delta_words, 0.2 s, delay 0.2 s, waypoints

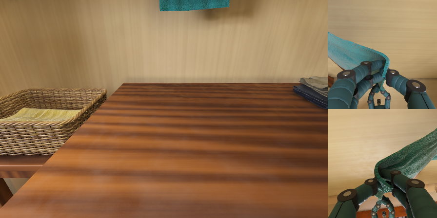R 188 -437 480, -64 7 77, 2 100 -8, 0, tips 0 -6 146, 12 4 147, -12 7 149. L -11 -445 474, 64 -3 77, 0 -100 -4, 0, tips 0 4 146, 12 -8 147, -12 -5 146. Base. Head 0 24. Camera 958, 0 41 91, 100 0 0

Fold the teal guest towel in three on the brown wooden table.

R left 1 up 48 near 6 tipaway 1t500527483i500479489m500475487 L left 2 up 47 near 7 tipnear 3t500474483i500523488m500520489 B500500500
